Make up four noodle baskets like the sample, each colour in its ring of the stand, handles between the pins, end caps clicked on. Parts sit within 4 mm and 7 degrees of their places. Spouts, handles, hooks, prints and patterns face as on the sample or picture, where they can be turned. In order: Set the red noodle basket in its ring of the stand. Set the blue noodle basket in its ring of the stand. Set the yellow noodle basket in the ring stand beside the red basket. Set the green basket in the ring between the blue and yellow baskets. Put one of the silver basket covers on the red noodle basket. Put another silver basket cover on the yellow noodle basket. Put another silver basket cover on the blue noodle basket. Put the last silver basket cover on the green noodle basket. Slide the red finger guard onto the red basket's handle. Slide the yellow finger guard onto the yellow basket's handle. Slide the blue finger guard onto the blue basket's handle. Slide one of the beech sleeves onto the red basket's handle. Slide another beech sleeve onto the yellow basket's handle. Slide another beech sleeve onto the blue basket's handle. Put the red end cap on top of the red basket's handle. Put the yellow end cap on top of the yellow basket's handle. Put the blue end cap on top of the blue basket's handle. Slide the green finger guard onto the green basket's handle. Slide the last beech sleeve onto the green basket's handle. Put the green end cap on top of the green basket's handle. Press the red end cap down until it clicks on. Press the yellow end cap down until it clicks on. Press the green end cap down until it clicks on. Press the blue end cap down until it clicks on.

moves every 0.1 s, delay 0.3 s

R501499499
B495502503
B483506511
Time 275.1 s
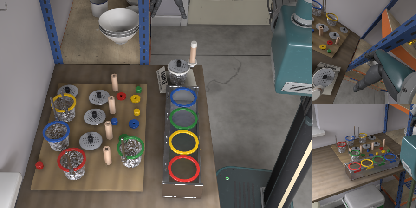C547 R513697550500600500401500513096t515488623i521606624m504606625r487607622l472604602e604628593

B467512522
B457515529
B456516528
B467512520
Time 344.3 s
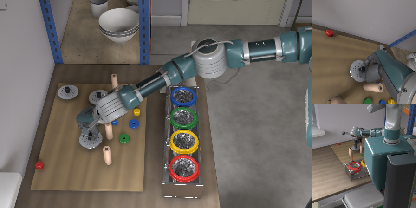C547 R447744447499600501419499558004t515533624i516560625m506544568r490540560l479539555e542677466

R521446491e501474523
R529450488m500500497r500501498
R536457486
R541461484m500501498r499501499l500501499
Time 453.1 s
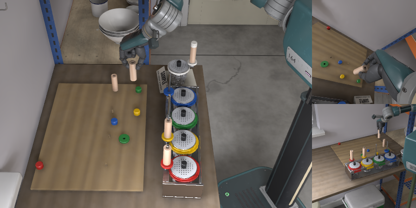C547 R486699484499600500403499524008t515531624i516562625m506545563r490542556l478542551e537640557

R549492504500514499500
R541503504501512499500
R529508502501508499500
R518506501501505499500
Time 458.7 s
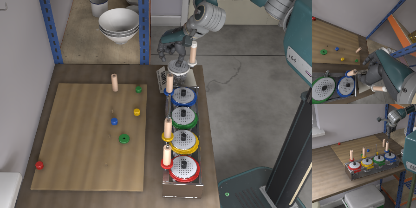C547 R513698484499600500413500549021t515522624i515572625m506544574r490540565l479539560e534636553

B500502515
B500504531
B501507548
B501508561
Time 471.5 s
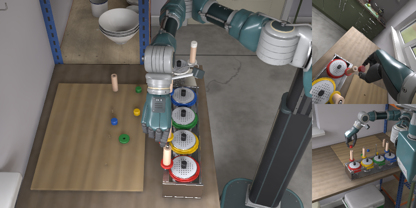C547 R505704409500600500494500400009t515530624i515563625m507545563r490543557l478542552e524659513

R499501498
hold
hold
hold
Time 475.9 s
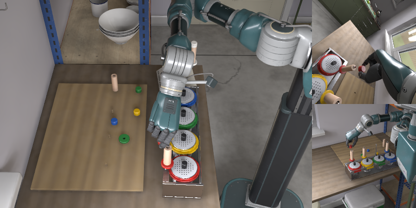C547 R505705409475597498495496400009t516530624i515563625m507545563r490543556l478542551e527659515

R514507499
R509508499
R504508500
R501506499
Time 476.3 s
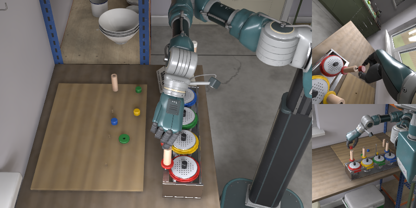C547 R508706409475597498495496400009t516530624i515563625m507545563r490543556l478542551e527659515

hold
R501501499
hold
hold
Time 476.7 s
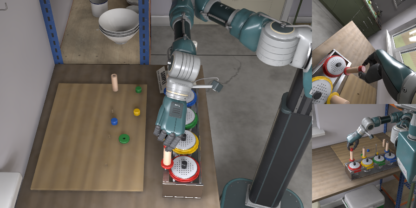C547 R509709409475597498495496400009t516530624i515563625m507545563r490543556l478542551e527658515

Rt499507498m500500501r500500501l500499501
hold
hold
R501500500t500503499i500496499
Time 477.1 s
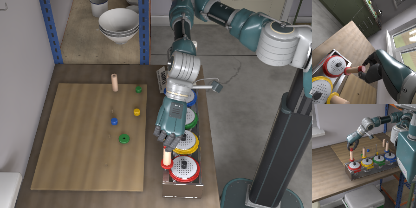C547 R509709409475597498495496400009t516530624i515563625m507545563r490543556l478542551e527658515

R501501500t501500500i499500500m500500499r500500499l500501499
R501502500t501499500i500501500
R501502499t501499500i500502500
Rt500498500i500502500
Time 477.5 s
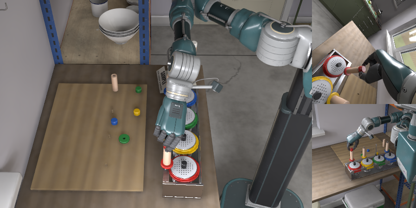C547 R509709409475597498495496400010t514529624i515563625m507545564r490542557l478541552e527658515

R502499499t500497500i500503500
Rt500494500i500506500m500499504r500500503l501498503
R502496500m500499506r500499504l500499503
R501489500m500500506r500497505l500499503
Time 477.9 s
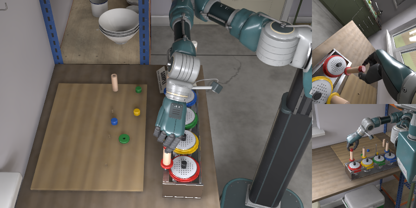C547 R509710409475597498495496400014t515527624i515566625m507545563r490542556l478542551e527658515

R501480500m499500506r500499505l501498504e501503500
R501474499m499500505r500499504
R501473499m500499504r500501503l501499503
R501480499500499500500m500500502r500500502
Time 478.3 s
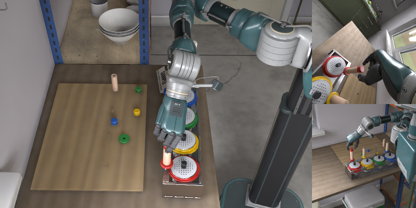C547 R509706409475597498495496400020t515522624i515571625m507544570r490540562l478540555e527658516

R500488499r500500502l500500502
R500495499500499500500m500500501
hold
hold
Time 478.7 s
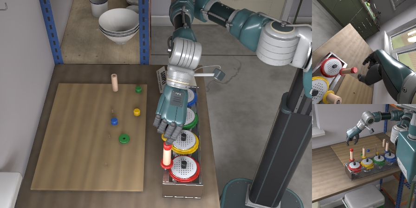C547 R509697408475597497496496400020t515522624i515572625m506543574r491540565l479539558e527658515

B499500499
B495500492
B488500481
B478501466
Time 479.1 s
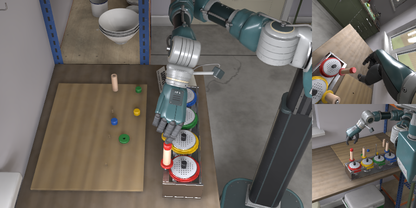C547 R509697408475597497496496400020t515522624i515572625m506543574r491540566l479539559e527658515

B469502452
B461503439
B455503430
B451504424
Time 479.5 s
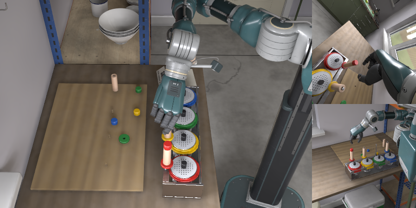C547 R508697420475597499490497401020t515522624i515572625m506543574r491540566l479539559e530658523

B449505420
B449505419
B450505421
B453504426
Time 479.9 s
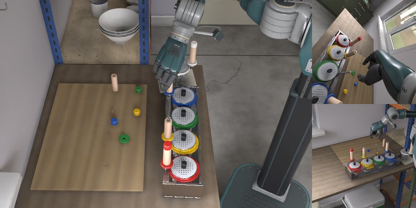C547 R511697469475597504468496405020t515522624i515572625m506543574r491540566l479539559e558658566

B457504433
B463503442
B471502454
B480501467
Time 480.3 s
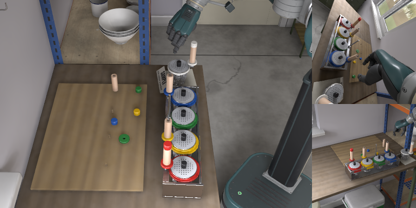C547 R524697511477597509449496414020t515522624i515572625m506543574r491540566l479539559e590658596

B489500482
hold
hold
hold
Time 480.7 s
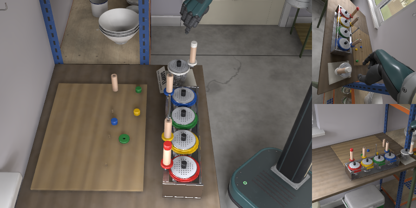C547 R533697530477597511441496420020t515522624i515572625m506543574r491540566l479539559e606658607

hold
hold
R494505492500498499500
R485513483499496498500
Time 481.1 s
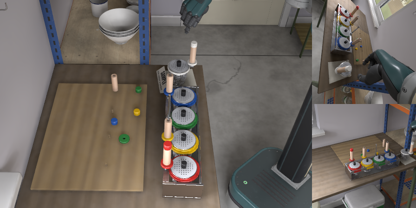C547 R533697530478597512440496420020t515522624i515572625m506543574r491540566l479539559e608658608

R476522471498493497500
R471526464498492496500
R469528459498491495500
R469529458498491495500
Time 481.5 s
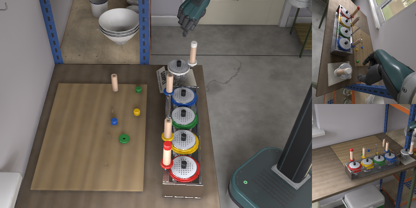C547 R528702525480597509444496417020t515522624i515572625m506543574r491540566l479539559e599657606

R470529458498491496500
R471529459498491496500
R469529459498490496500
R467529461498490496500
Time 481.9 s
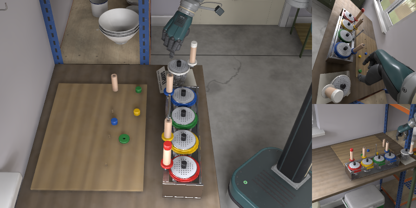C547 R515714508486599505455498411020t515522624i515572625m506543574r491540566l479539559e576656596

R465529463499490495500
R464528466499491495500e460506453
R461529469499491496500
R459528473499492497500
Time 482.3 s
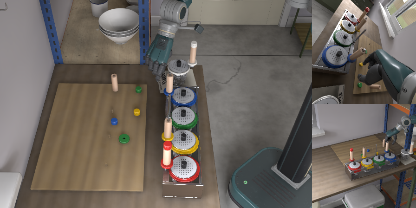C547 R503725494491600502466499406020t515522624i515572625m506543574r491540566l479539559e561657584

R466532480499493497500
R474531487499495498500
R486525495499497499500
R495515499
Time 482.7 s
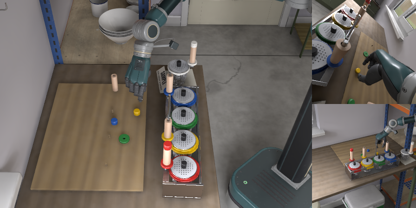C547 R486738482499600500479500402020t515522624i515572625m506543574r491540566l479539559e544663560

R501507501
hold
hold
hold
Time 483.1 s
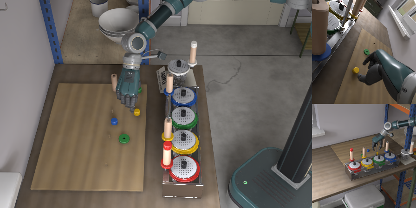C547 R482746480500600500482500402020t515522624i515572625m506543574r491540566l479539559e542667554

hold
hold
hold
R501498499
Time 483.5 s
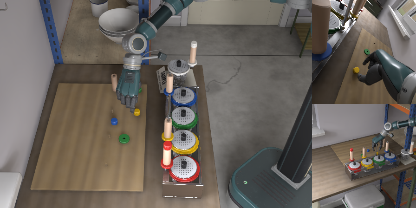C547 R482747480500600500481500402020t515522624i515572625m506543574r491540566l479539559e542668553

R502497499
hold
hold
hold
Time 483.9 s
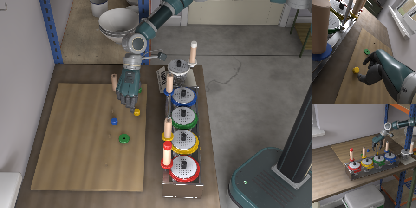C547 R482746480500600500481500402020t515522624i515572625m506543574r491540566l479539559e542668553

R506509500501500500500
R510518500502501500500
R510520500e500505496
R505514500
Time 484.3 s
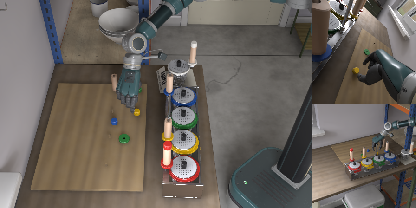C547 R482747480500600500481500402020t515522624i515572625m506543574r491540566l479539559e542668554

R502507500
R502503500
hold
hold
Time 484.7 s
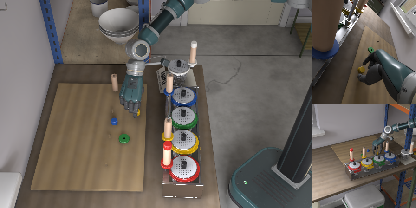C547 R484754480500600501481501402020t515522624i515572625m506543574r491540566l479539559e542670552

hold
Rt500505500i500494500
Rt500510500i500489500
Rt500511500i501488500
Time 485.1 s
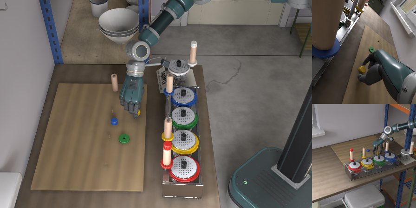C547 R484754480500600501481501402020t515522624i515572625m506543574r491540566l479539559e542670552

Rt500509500i500494500
Rt500501499i500496498
Rt501507497i502489496m500500498r500500498l500501499
Rt502513495i503483494m500500497r500500497l501500497
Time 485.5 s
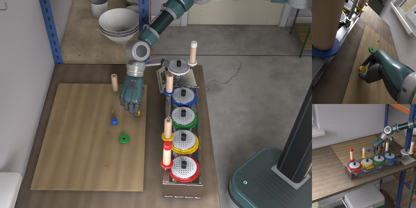C547 R484754480500600501481501402009t515529625i515564626m506543574r491540566l479539559e542670552

Rt502517495m500500497l501500497
R502493499i502485495m500500497r500500497l501500497
R502482499m500500497r499500497
R504468494m500500497l500500498
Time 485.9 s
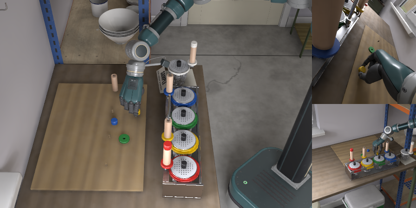C547 R484754480500600501481501402008t515530624i516561625m506543572r491540563l479539557e542670552

R509456487m500500497r500500497l500500498
R513451478
R516452472m500500497r500501497l500501498e496479496
R518456466500499500500
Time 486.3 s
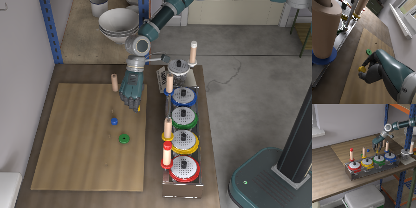C547 R485743478500600501481501402008t515530624i516561625m507544568r490540560l479539554e542665555

R520459463m500500497
R521462461r500501499l500501499
R522463460
R522465459m500501499r500501499l500501499e494485478
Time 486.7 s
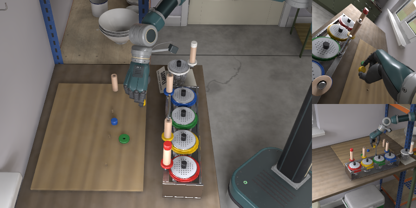C547 R490727467500600501481501402008t515530624i515561625m507544565r490541557l479540552e541659554

R523467458e494484475
R522472458e495486474
R521479461r499501499e495490472
R517487469e497493478
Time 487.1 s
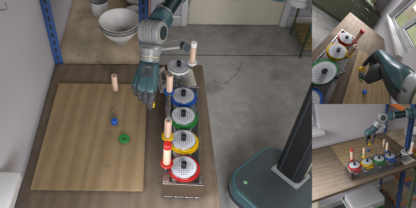C547 R499711448500600501481501402008t515530624i515561625m507545563r490542556l478541551e538651544

R511492480499500500500e498497485
R506496491e499500493
R503498497e500500498
hold
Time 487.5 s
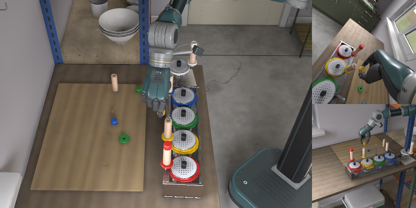C547 R505705436500600501481501402008t515530624i515561625m507545563r490543556l478541551e537648537

hold
hold
hold
hold
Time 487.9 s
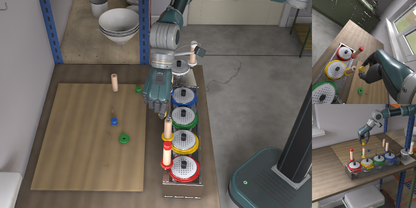C547 R506705435500600500481500402008t515530624i515561625m507545563r490543556l478541551e537647535

hold
hold
R502500500
hold
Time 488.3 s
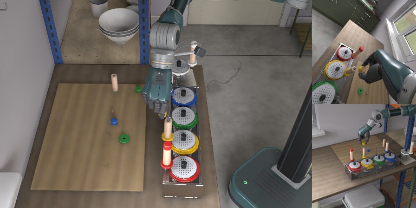C547 R506705434500600500481500402008t515530624i515561625m507545563r490543556l478541551e537647535

hold
hold
R509501499
R515504499
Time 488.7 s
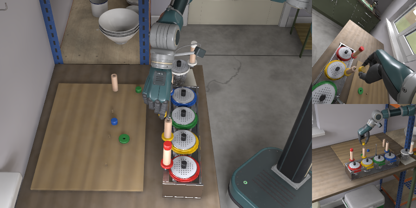C547 R506705435500600500481500402008t515530624i515561625m507545563r490543556l478541551e537647535

R516506499
R510507499
R505507499
R502507499
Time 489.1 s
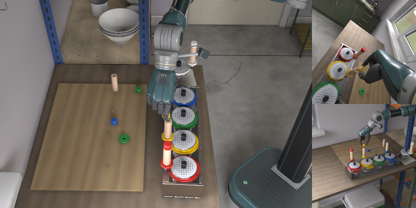C547 R509706434500600500481500402008t515530624i515561625m507545563r490543556l478541551e537647536

R502504500
hold
hold
hold
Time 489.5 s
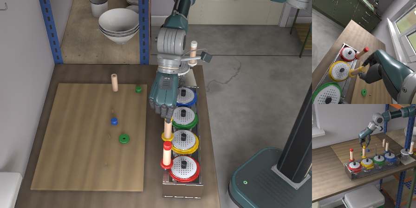C547 R510709434500600500481500402008t515530624i515561625m507545563r490543556l478541551e537648536

hold
Rt501508498i501492498
R502500500t500501500i500499500
R502501500t500499500i500501500
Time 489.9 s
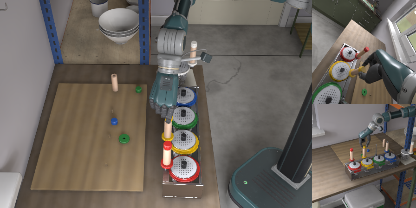C547 R510709434500600500481500402008t515530624i515561625m507545563r490543556l478541551e537648536

Rt500498500i500501500
Rt500498500i500502500
Rt500498500i500502500
R501498500t500494500i500507500m500500502r500500503l500500502
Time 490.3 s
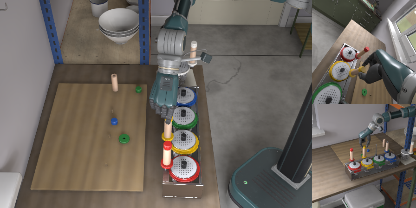C547 R510709434500600500481500402011t515528624i515564625m507545563r490543556l478541551e537648536

R501496500t500495500m500499507r500499504l500499503
R501488500i500505500m500498508r500498507l501498506
R500481502500501500500m500499507
R491483509500506500500m499500504r500500504l500500503
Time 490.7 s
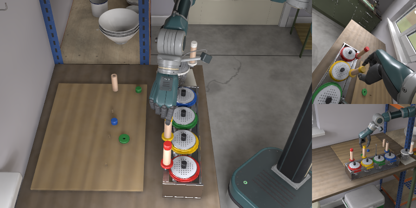C547 R510709434500600500481500402019t515523624i515570626m507544566r490542558l478541553e537648536

R481492517501511500500r500500502l500500502
R470504524500516500500m500501502r500500502e502498512
R464513527500518500500
R461521530500520500500m500500501r500500501l501500501
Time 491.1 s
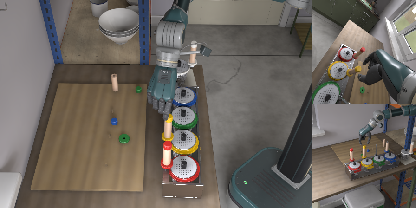C547 R506704437500600500474500403020t515522624i515572626m506543573r490541564l478540558e538646538

R462525530500521500500
R462529531500521501500
R462531530500520501500e499509501
R462533529501520500500
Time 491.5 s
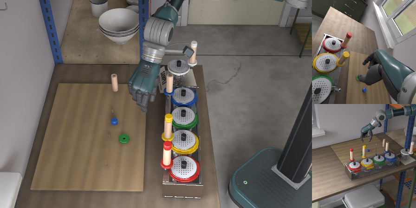C547 R491711449501600500449500414021t515522624i515572626m506543574r490541565l479539559e538648543

R463534528500520500500
R466538527500519501500
R469541526500517501500
R476542520500513501500
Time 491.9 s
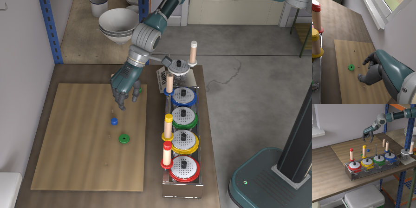C547 R475724461501600500427501431021t515522624i515572626m506543574r490541566l479539559e538652543

R483539513500509501500e497519483
R492529507500505501500e497514485
R498517502
R502507501500501500500
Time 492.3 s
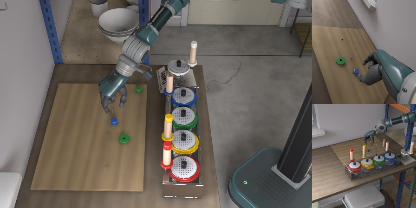C547 R465739470500600500416500445021t515522624i515572626m506543574r490541566l479539559e538658541

hold
hold
hold
hold
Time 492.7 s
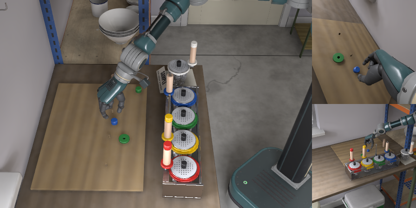C547 R463746471500600500415500448021t515522624i515572626m506543574r490541566l479539559e537662537

hold
hold
R502498499
hold
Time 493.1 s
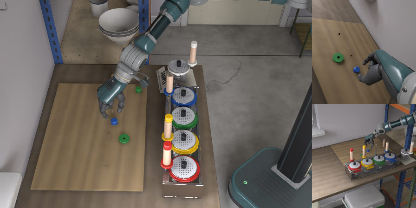C547 R463746471500600500415500448021t515522624i515572626m506543574r490541566l479539559e537662537

hold
hold
R504509496501500501500
R506518493501501502500
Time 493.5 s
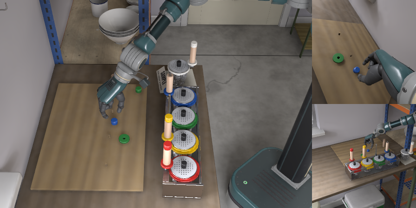C547 R463746471500600500415500448021t515522624i515572626m506543574r490541566l479539559e537662537

R506521494
R504515498
R502507500
hold
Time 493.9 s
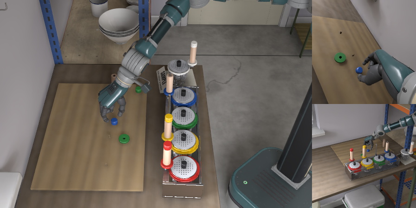C547 R464751469499600501414499448021t515522624i515572626m506543574r490541566l479539559e537664534

R502499500
hold
hold
Rt500505500i500494500
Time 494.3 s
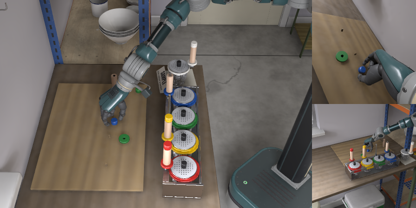C547 R464753469499600501414499449021t515522624i515572626m506543574r490541566l479539559e537665533

Rt500510500i500488500
Rt500511500i500488500
Rt500509500i500494499
Rt501501499i501495498
